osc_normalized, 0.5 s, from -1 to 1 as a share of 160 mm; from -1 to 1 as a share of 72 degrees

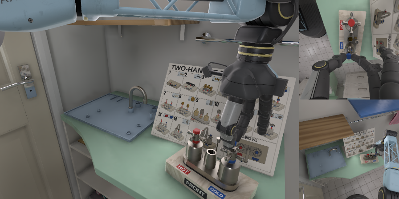R 646 -331 999, -6 2 -100, 98 -18 -6, 12, tips 0 -20 176, 30 95 176, 0 15 177, -30 98 176. Camera 249 -393 1250, 72 56 -40, 61 -79 -1

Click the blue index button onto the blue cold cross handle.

[-0.004, -0.024, -0.016, 0.003, 0.001, 0.000, 1.00, 0.000, 0.000, 0.000, 0.000, 0.000, 0.000, 0.000, 0.000, 0.000, 0.000, 0.000, 0.000]
